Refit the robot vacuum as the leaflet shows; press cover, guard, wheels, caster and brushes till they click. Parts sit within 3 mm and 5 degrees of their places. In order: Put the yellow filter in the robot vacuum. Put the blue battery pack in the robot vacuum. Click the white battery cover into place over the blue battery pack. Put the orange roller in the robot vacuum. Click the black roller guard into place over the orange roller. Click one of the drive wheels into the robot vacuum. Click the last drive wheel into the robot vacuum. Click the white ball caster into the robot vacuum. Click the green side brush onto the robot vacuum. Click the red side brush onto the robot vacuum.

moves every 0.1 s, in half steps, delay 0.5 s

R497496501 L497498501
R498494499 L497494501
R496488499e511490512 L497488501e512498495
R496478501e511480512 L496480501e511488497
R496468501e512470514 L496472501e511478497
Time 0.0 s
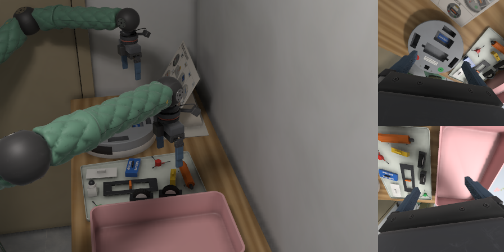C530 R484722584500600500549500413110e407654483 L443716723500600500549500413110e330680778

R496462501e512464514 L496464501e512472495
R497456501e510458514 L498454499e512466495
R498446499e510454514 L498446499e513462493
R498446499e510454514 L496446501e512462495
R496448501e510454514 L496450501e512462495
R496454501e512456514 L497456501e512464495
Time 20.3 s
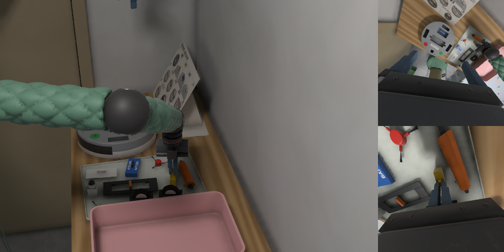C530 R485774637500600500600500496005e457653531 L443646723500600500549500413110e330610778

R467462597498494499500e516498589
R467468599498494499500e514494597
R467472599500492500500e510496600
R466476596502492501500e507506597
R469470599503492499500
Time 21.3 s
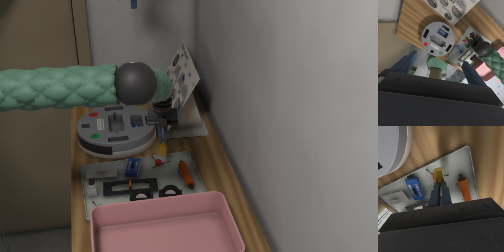C530 R474760671500600500600500504005e461646556 L443646724500600500549500413110e330609778

R466484601503494499500e484524604
R467488597503494499500e481526601
R471496585500494500500e478526596
R475500572500496500500
R482508549
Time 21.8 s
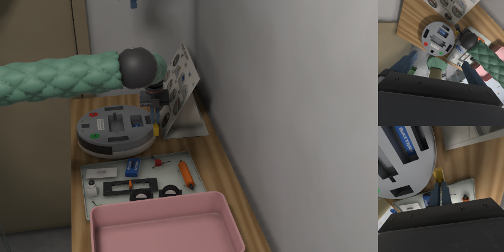C530 R466755698499600499599501512005e460646580 L443646724500600500549500413110e330609778

R490512524503498499500
R496506507
hold
hold
R499498497
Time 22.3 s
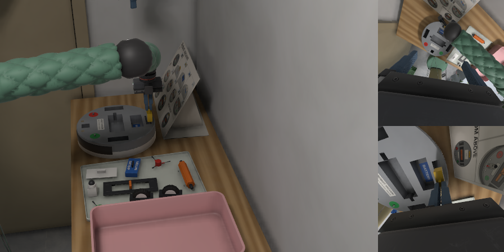C530 R458754721500600499599500517005e455648602 L443646724500600500549500413110e330609778

hold
hold
R501496496
R502496494
hold
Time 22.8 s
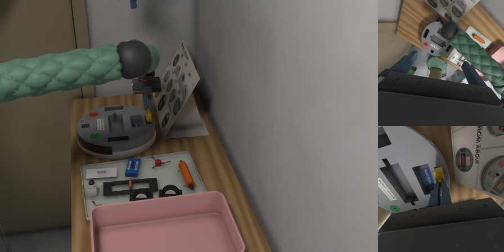C530 R458756723500600500598500518005e454650605 L443646724500600500549500413110e330609778

hold
hold
hold
hold
hold
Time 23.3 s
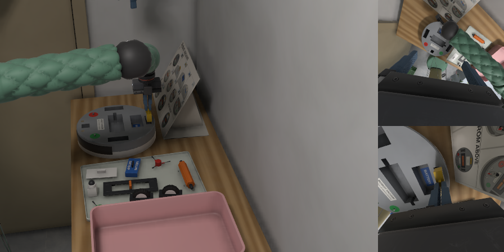C530 R458756723500600500598500518005e454650605 L443646724500600500549500413110e330609778

hold
R497502497
R495506496
R495512496
R497514497
R497522497
R499526497e494530519
R499532497500498500500e493532523 Le518514495
